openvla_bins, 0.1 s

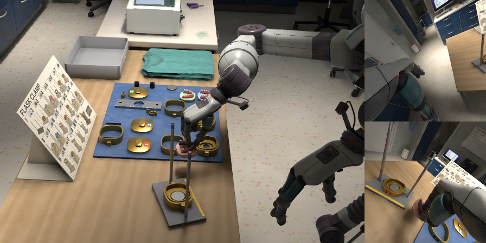R 34 69 1552, -15 85 51, -94 3 -33, 0, tips 21 44 153, 25 68 155, 9 56 78. L 273 185 1021, -5 84 54, 91 -18 36, 119, tips 22 14 152, 30 -130 154, 6 -130 154. Base. Camera 1019, 4 -84 -54

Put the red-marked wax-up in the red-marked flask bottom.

132 138 114 127 126 127 1 128 128 128 128 128 128 128 128 128 128 128 128 128 128 128 255 128 128 128 128 128 128 128 128 128 128 128 128
